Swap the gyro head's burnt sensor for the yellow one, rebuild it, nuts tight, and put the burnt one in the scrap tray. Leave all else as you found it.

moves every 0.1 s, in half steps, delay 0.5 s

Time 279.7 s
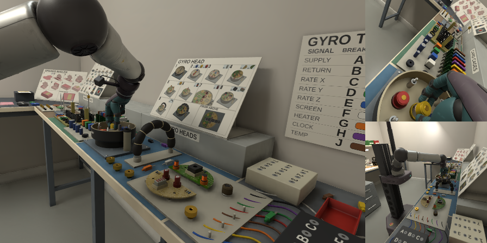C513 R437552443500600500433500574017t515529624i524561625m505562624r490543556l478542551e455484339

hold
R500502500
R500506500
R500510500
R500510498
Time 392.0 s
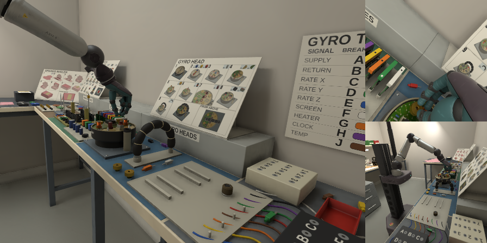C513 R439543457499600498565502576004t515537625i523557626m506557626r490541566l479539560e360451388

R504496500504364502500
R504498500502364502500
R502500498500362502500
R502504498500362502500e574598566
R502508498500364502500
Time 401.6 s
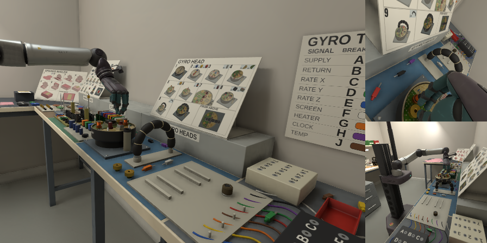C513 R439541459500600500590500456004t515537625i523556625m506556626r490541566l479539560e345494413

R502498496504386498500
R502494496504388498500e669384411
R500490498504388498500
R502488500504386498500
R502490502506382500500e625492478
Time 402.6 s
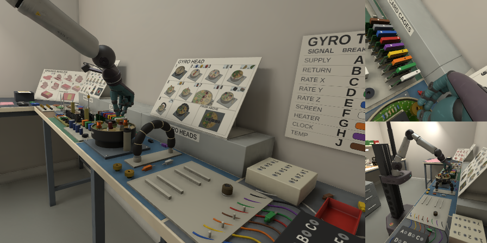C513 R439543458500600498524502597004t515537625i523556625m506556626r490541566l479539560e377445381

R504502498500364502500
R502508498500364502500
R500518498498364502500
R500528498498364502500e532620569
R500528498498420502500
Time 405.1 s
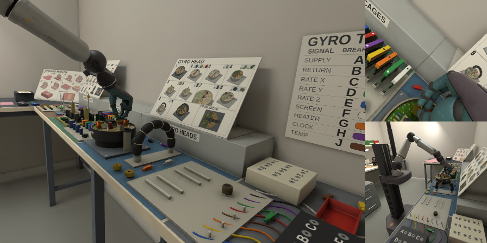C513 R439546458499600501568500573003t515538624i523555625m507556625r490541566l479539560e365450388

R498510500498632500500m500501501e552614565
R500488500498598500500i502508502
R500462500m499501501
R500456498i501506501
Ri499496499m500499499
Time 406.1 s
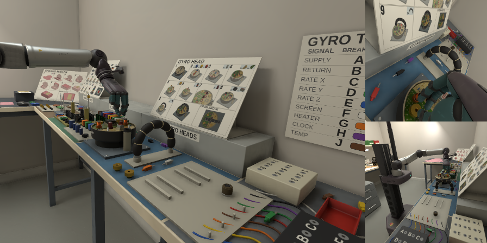C513 R438541459500600500584500446007t515538624i525563627m506558627r490541566l479539560e346496413

R500508494502414500500e439458460
R500508492502382500500
R500504492502368498500
R502500492502372498500
R502500494502378498500e570332418
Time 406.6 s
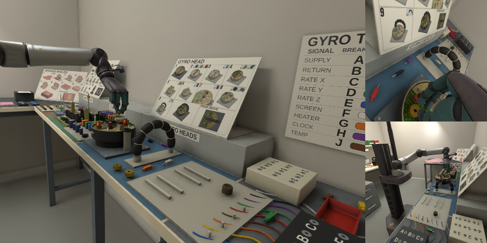C513 R438541459499600500585500448003t515538624i524556625m506556626r490541566l479539560e346495414

R502500494502384498500
R502498496502388498500
R502494496504390498500e671380411
R502490498504390498500
R502488500506388500500
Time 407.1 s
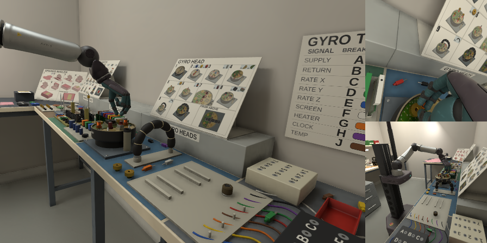C513 R438542458498600499595502531003t515538624i524556625m506556626r490541566l479539560e339476402

R502490502504380500500e625492480
R504492502504372500500e612520509
R504494502504366502500e603540531
R504496500504364502500
R504496498502364504500
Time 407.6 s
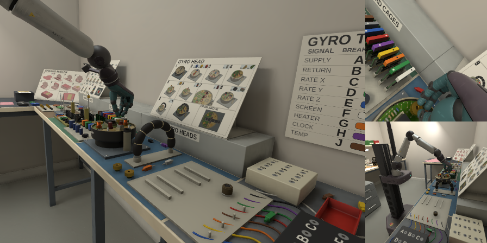C513 R439543457500600498541502591003t515538624i524556625m506556626r490541566l479539560e370446384

R504498498502364502500e588582555
R504502498500364502500
R502508498500364502500
R500518498498364502500
R500528498498364502500e532620569
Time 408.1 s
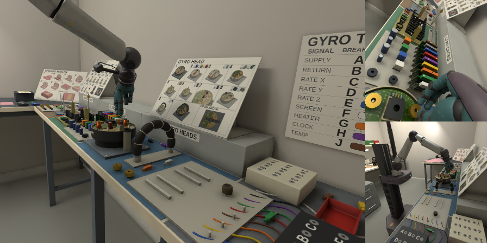C513 R439542459501600500448501585003t515538624i524556625m506556626r490541566l479539560e394450385

R500528498498420502500
R500522496498508502500
R502510494500586500500
R502510494500624500500e474414449
R504510494500636500500e458408445
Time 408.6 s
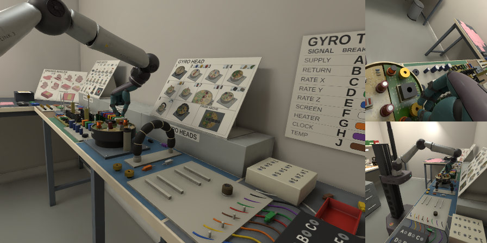C513 R439544459501600501400501500003t515538624i524556625m506556626r490541566l479539560e410468397

R502510494500638500500i500502501e442410448
R502508494500638500500e432414448
R502508494498638500500i500503502m500502501e423424450
R502510494498638500500i500504502e415434454
R500510492500638500500i500505502m500503501e405446463
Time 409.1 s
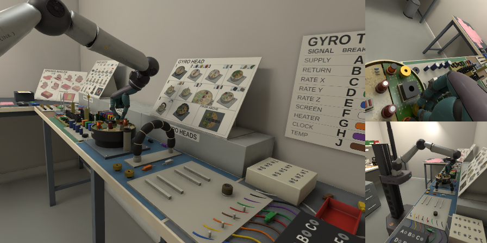C513 R439547459500600500403500524002t515538624i524554624m506555625r490541566l479539560e410469397

R500510492500632500500i500506502e401462475
R500512492498624500500i501507502e396482493
R500512494498616500500m500502501e384506517
R500514494498610500500i501507502e361536544
R498514494498606500500i501507502e338574569
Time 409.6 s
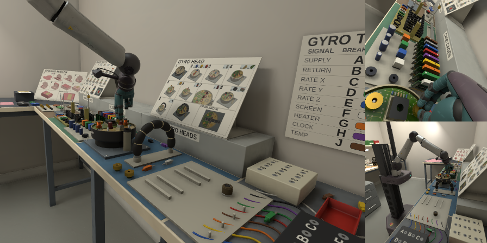C513 R439547459500600500470500596002t515537624i523553625m506555625r490541566l479539560e395451386

R498514496496604500500i502507502m501501501e322618585
R498514496496606498500m501501502e329656591
R498512498496608498500e357682588
R496512498496618498500i502508502
R496512500498628500500m500502502
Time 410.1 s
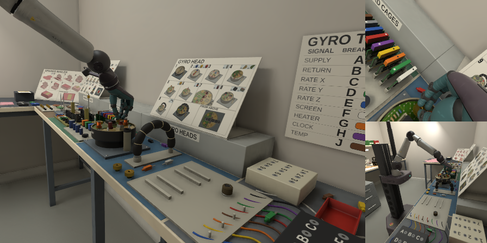C513 R439546458499600501556500583003t515538624i523555625m506557625r490541566l479539560e371447385

R498512500498636500500i501508503
R498508500498632500500e554612564
R500486500498598500500e561562546
R502462500m499501501
R502456498
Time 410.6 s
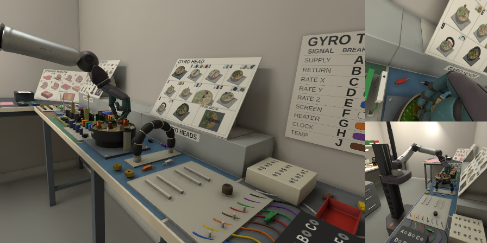C513 R439546458500600501599500516003t515538624i524555625m507556625r490541566l479539560e339477403

Ri500496499m500499499
Ri499494498
R500496498
hold
R500498496500496500500
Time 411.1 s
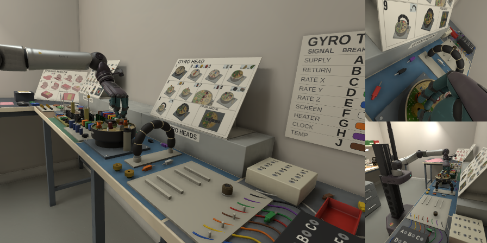C513 R439543459500600500585500447007t515538624i525563628m506558627r490541566l479539560e345498414

R500504496500460500500
R500510496500416502500e443458462
R498508494500382502500e440422444
R500504492502368500500
R502500492502370498500
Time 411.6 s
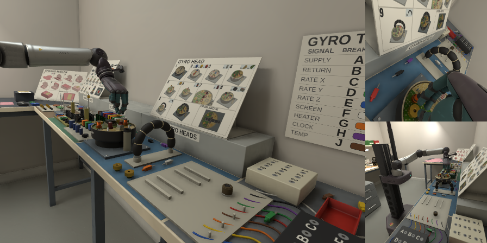C513 R438540459500600500584500446004t515538624i524557626m506557626r490541566l479539560e346496414

R502500494502378498500
R502500494502384498500
R502500496504388498500e651350410
R502496496504390498500
R502492498504390498500
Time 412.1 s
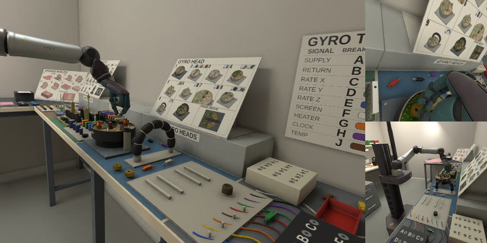C513 R438542458498600499599502513004t515538624i524557626m506557626r490541566l479539560e338484406

R502488500504388500500e645458452
R504488502506382500500e626490482
R504492502506372502500e612516509
R504496500504366502500e607538529
R504496500502364502500
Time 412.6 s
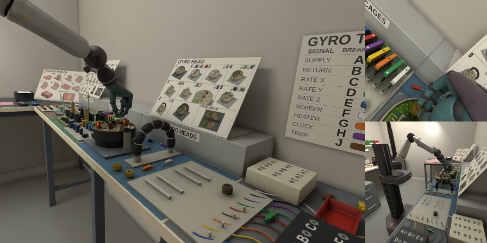C513 R439543458499600498555502583004t515538624i524557626m506557626r490541566l479539560e362450388

R502496498502364502500
R502498498502364502500e588582555
R502502498500364502500
R502508498500364502500
R502518498498362502500
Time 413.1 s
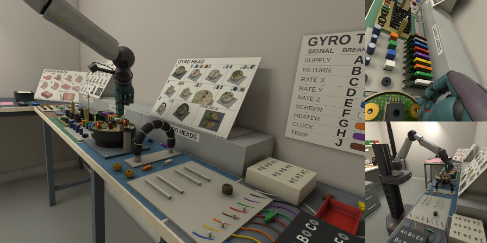C513 R439542458501600499467501594004t515538624i524557626m506557626r490541566l479539560e389448384

R502528498498364502500e536620567
R500530498498420502500
R498522496500508502500
R500512494500584500500
R502510494500622500500e475416453
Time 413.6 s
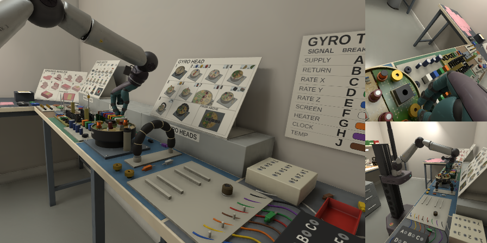C513 R439543459501600500402501521004t515538624i524557626m506557626r490541566l479539560e407464395

R502510494498634502500e459412451
R502508494500636502500m500501500e445412450
R502508494500636500500m500501500e432416448
R502508494500636500500i501504501e423424450
R502490494498608500500
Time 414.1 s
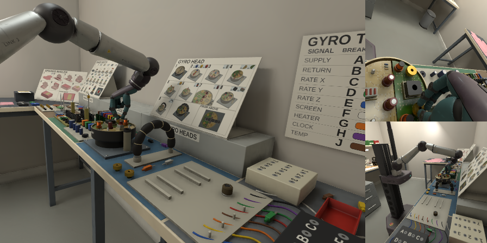C513 R439547459500600501400500504003t515538624i523555625m506556625r490541566l479539560e411473400

R502462492498566500500i501506502
R500450494m500500501
Ri499500500
R498482496i500498499
Ri500498499
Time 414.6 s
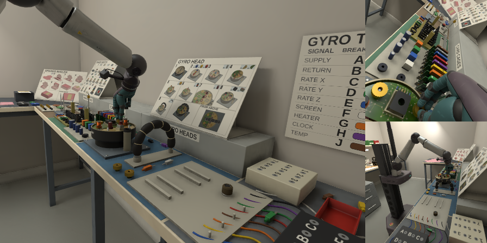C513 R439547459499600500449499586002t515537624i523553624m506556625r490541566l479539560e399454389

hold
hold
R500502498502472500500
R500510500502428500500
R502512502502390500500e574566552
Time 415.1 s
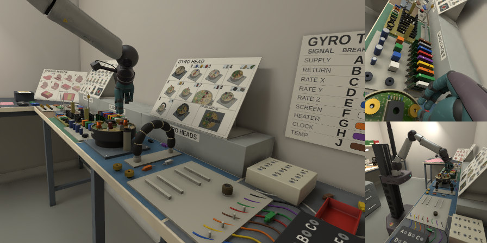C513 R439540458500600499467500594004t515538624i524557625m506557626r490541566l479539560e392448384

R504508502500372500500
R502506500500366500500
R502510498500366500500
R500518498500366500500e548608565
R500528498500368500500e530614569
R498530498498424502500
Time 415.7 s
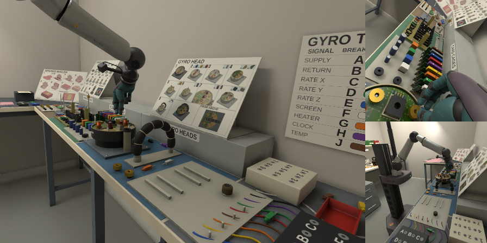C513 R439542459500600500437500578004t515538624i524556625m506557626r490541566l479539560e398453387

R500528498498512502500
R502518494498590500500
R502518494500628500500e475414451
R504518496500640500500i500502501e456406447
R504516496500642500500e440410448
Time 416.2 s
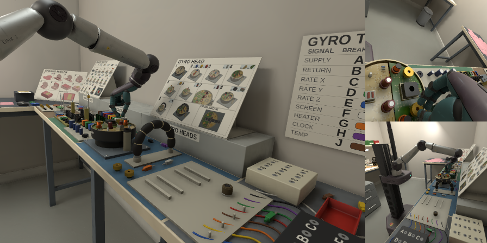C513 R439545459501600501401501489004t515538624i524556625m506557626r490541566l479539560e410473400

R504516496498644500500i500504502e428416448
R504516494498644500500t501501500i500506502e419426450
R502516492498644500500i501507503e409436457
R502516492498642500500t503502500i501508503e401448465
R500516490498636500500i502508503e397466481
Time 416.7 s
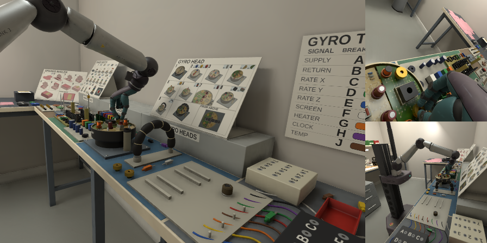C513 R439547459500600501407499536003t514537624i523553624m506556624r490541566l479539560e407465395

R502518490498624500500t504503500i502509503m499500502e394488499
R502516490498610500500t504504500i502509503e385512521
R504488488498578500500i500499499m499497501
R498456492t502503499i499496498
R500450496i499495498m500493498
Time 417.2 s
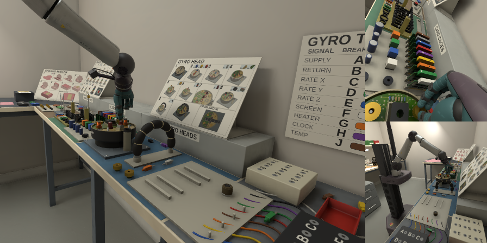C513 R438547459500600501485499599004t513535625i523552624m507557625r490541566l479539560e389448385

R500462496t499499500
Rt498498500i500499500m500499499
Rm500501499
hold
hold
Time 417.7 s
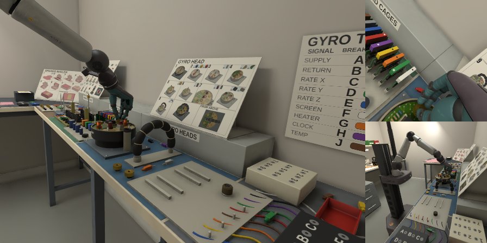C513 R438545458500600500553500585005t517539625i524558626m506559627r490541566l479539560e368448385

hold
hold
hold
hold
hold
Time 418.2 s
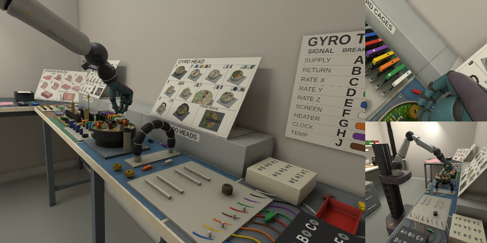C513 R438540458500600500554500584003t516538624i524556625m506556625r490541566l479539560e366447384

hold
R502498496
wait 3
R505482478500486500500t499496500i500504500m500504500
R511468456500468500500t499486500i500514500m500514500
R524464419500442500500
R531472393500420500500t500491500e588460425
R536478373502416500500
R538480361502426500500
R540480353502450500500
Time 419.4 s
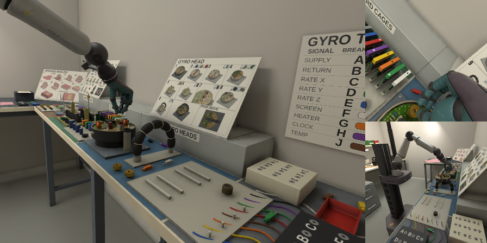C513 R439540458500600500553500585005t515537624i524557625m506557625r490541566l479539560e367446383

R542482349500474502500
R542486349
R542490349e509488462
R536516361e518496483
R531550381e534508509
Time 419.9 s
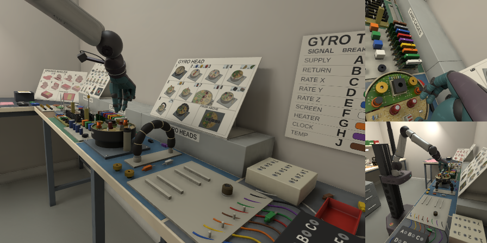C513 R445534436501600500504500600031t515524624i524570625m506570625r490541566l479539560e383438368

R523592411e557522538
R516622440e574536556
R509628464e578542560
R505614478e572544552
R502576488500500498500
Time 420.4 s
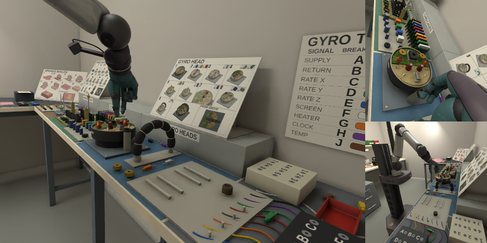C513 R454532404500600501493499600031t515524624i524570625m506570625r490541566l479539560e387435357

R500538492
hold
hold
hold
R500500500
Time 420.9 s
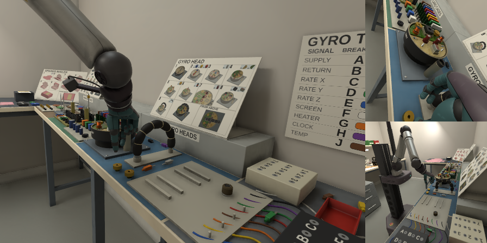C513 R457555391499600500493500600031t515524624i524570625m506570625r490541566l479539560e401442367

hold
R500504500
R500518498
R500530496
R500532496
R500528498
R500524498
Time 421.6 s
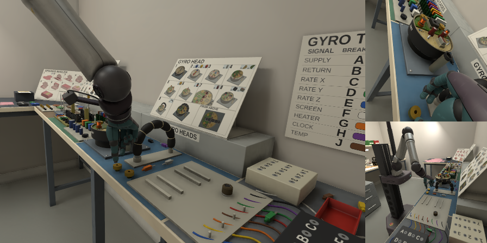C513 R457560390500600500493500600031t515524624i524570625m506570625r490541566l479539560e404444369

R498522498
R498514498
hold
hold
Rt500505500i500495500m500496500
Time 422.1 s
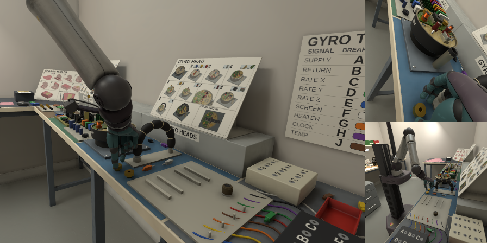C513 R457566390500600500493500600031t515524624i524570625m506570625r490541566l479539560e408446371

hold
Rt500505500i500495500m500496500
Rt500504500i500495500m500496500
Rt500504500i500495500m500496500
Rt500499500i500499500m500496500
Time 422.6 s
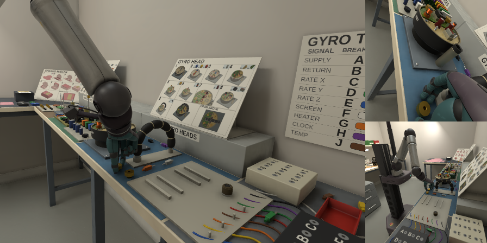C513 R457569390500600500493500600031t515524624i524570625m506570625r490541566l479539560e410448372

Rt501503499i500498499m500499499
Rt501510497i499496498m500498498r500500498l500500498
Rt501513496i499494498m500497498r500500497
Rt501510498i499495499l501500497
Rt501509498r500500497
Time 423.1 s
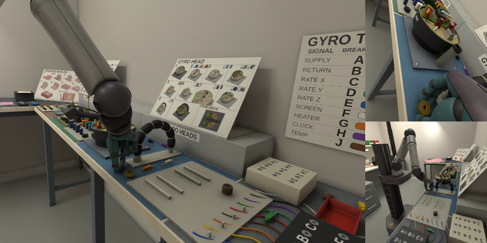C513 R457569390500600500493500600020t515529625i524563626m506564625r490541566l479539560e410448372

Rm500496499r500500497l501501497
hold
Rt501510497i499494498r500500497l500500498
Rm500495498l500500498
Rr500501497l500500498
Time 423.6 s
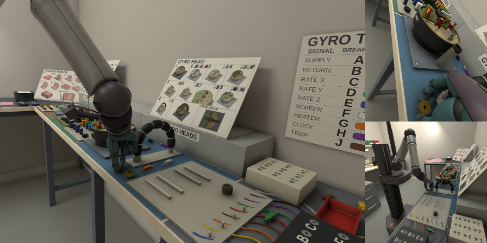C513 R457569390500600500493500600018t515530624i524563625m506564625r490540563l479539557e410448372

Rl500501498
Rt502511497r500501498
R500498500l500501499
Ri499494498r499501499l500501499
Rt502512497
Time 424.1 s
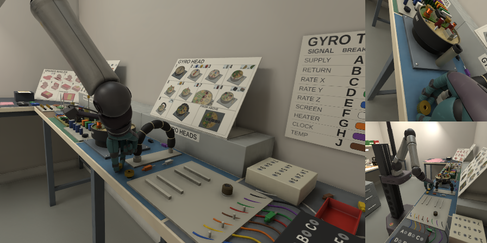C513 R457569390500600500493500600018t514530624i524563625m506564625r490540559l479540553e410448372

Rr500501499
Rm500494498r500501499
Ri499493498
Rt502513496
R498478498
R498450498
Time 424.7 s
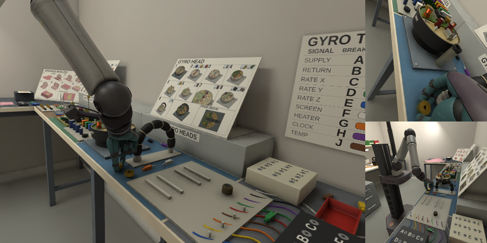C513 R457569390500600500493500600018t515530624i524563625m506564625r490542556l478541551e410448372

R498414506e443460470
R496390516e429454462
R495372528e421454454
R495366538
R494376554500502502500
R492392574
R489432598500504500500
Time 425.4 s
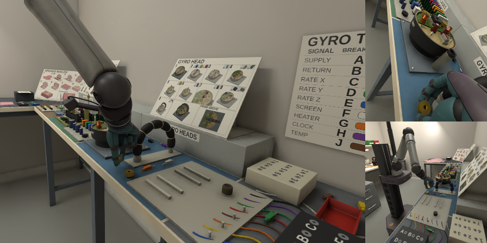C513 R457562390500600500493500600017t515531624i524563625m507564625r490543556l478541551e405444369

R488476620500504500500
R484512633500506500500
R484532639500506500500e504530572
R484536637502506500500e504536578
R484540633502506500500
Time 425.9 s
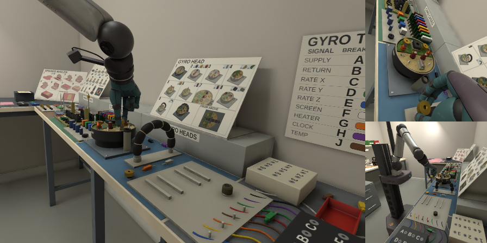C513 R456535400500600500493500600017t515531624i524563625m507564625r490543556l478541551e390436360

R487548606
R492558572
R497550536
hold
hold
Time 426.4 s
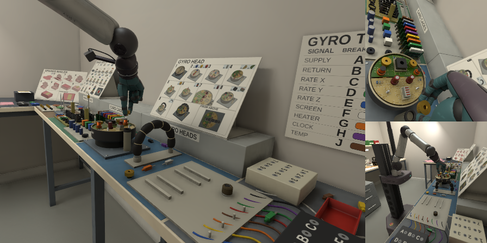C513 R454535428499600499497501600017t515531624i524563625m507564625r490543556l478541551e389440370

hold
hold
R500500498
hold
hold
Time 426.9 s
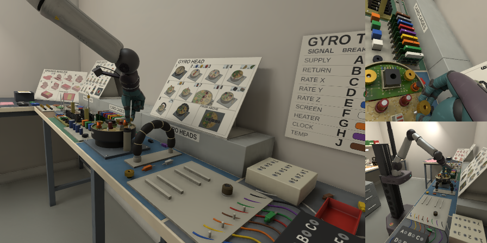C513 R452546444499600500499500600017t515531624i524563625m507564625r490543556l478541551e391446381

hold
R502502494
R504504490
hold
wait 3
Rt503512496
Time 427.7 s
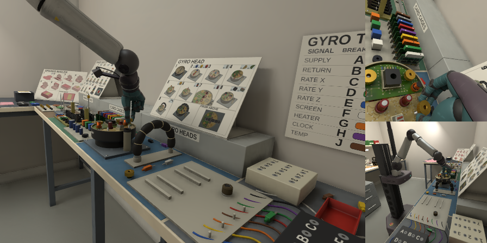C513 R452546444500600500499500600017t515531624i524563625m507564625r490543556l478541551e391446381

hold
R500496496
hold
hold
hold
R500502500
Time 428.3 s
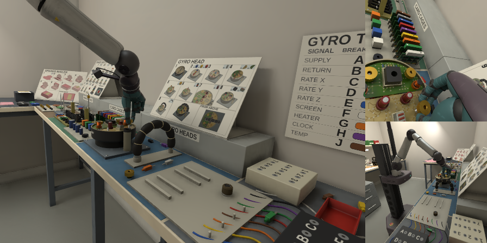C513 R452547443500600500499500600017t515531624i524563625m507564625r490543556l478541551e392446381

R500506500
R500510500
R500510498
R500510498
R500510498
hold
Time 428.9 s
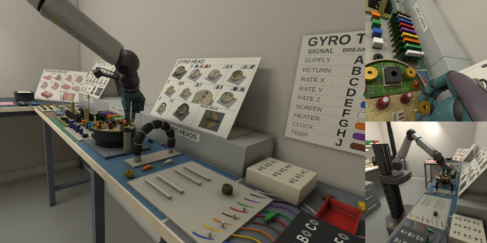C513 R452546443500600500499500600017t516531624i524563625m507563625r490543556l478541551e392446381

Rt501512497m499494498
hold
R500498498
hold
Rt500510498i499495499m500496499
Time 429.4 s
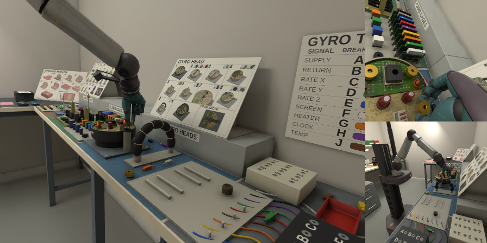C513 R453549444500600500499500600017t516531624i524563625m507563625r490543556l478541551e393447382

Rt500503499i500498499m500499499
Rt500499500i500501500m500501500
Rt500497500i500503500m500503500
Rt500496500i500505500m500505500
hold
Ri500504500r500499502l500499501
Rt500499500m500502500r500497503l501497503
Rt500499500i499501500r500498506l501498505
Rr500499504
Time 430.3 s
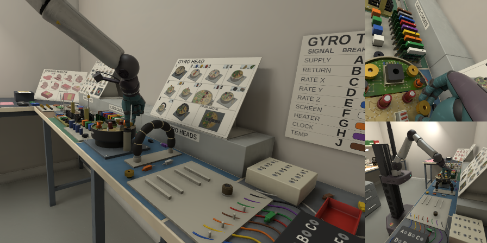C513 R452549444500600500499500600022t516528624i524565625m506565625r490543556l478541551e393447382

Rr500500503l500500503
Rr500500502
Rr500500502l500500502
Rr500500502
R500496498r500500502l501500502
